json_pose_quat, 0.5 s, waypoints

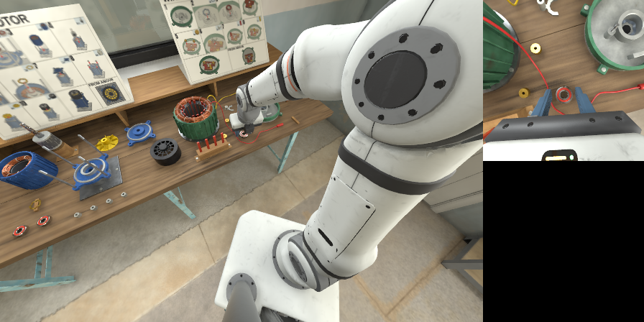R 430 295 820, 25 16 -95, 56 -83 1, 46. Camera -10 170 1316, 51 16 -84, 29 -96 0
{"arm": {"position": [0.430, 0.295, 0.820], "rotation": [0.041, -0.944, -0.291, -0.147], "gripper": 0.046}}

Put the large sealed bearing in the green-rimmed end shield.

{"arm": {"rotation": [0.041, -0.946, -0.285, -0.149], "gripper": 0.000}}
